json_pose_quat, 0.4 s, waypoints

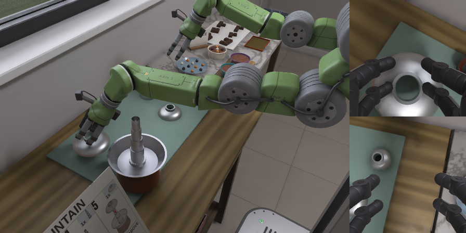R 677 -82 195, 42 14 -90, 31 -95 0, 67, tips 18 -42 147, 18 41 146, -18 41 146, -18 -41 146. L 695 401 103, 46 30 -83, 54 -84 0, 30, tips 18 23 146, 18 -23 147, -18 -26 148, -18 27 148. Base. Camera 106 842 765, 40 -65 -64, -83 -55 5
{"right": {"position": [0.677, -0.082, 0.195], "rotation": [0.036, -0.962, -0.150, -0.224], "gripper": 0.067, "thumb": [0.018, -0.042, 0.147], "index": [0.018, 0.041, 0.146], "middle": [-0.018, 0.041, 0.146], "ring": [-0.018, -0.041, 0.146]}, "left": {"position": [0.695, 0.401, 0.103], "rotation": [0.083, -0.919, -0.270, -0.275], "gripper": 0.030, "thumb": [0.018, 0.023, 0.146], "index": [0.018, -0.023, 0.147], "middle": [-0.018, -0.026, 0.148], "ring": [-0.018, 0.027, 0.148]}, "base": [0.000, 0.000, 0.000]}

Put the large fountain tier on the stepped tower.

{"right": {"position": [0.676, -0.082, 0.195], "thumb": [0.019, -0.042, 0.147], "ring": [-0.018, -0.042, 0.146]}, "left": {"position": [0.673, 0.399, 0.193], "rotation": [0.083, -0.919, -0.271, -0.274], "gripper": 0.031, "thumb": [0.018, 0.024, 0.147], "index": [0.018, -0.024, 0.146], "middle": [-0.018, -0.012, 0.143], "ring": [-0.018, 0.012, 0.142]}}
